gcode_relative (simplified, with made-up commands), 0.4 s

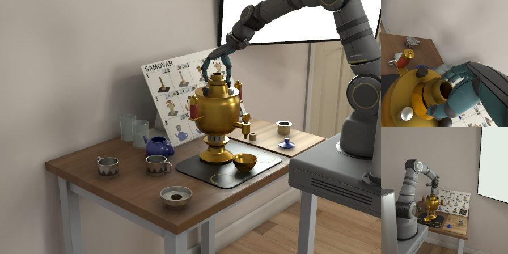R 550 25 275, -1 0 -100, 90 44 -1, 51, tips 12 8 105, 21 71 105, 6 71 105. Base. Camera -526 1292 730, 64 -68 -35, -73 -68 -1

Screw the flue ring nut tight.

G91 G1 X0.4 Y-0.3 Z-0.2 A0.4 B0.3 C-38.7 S36.2
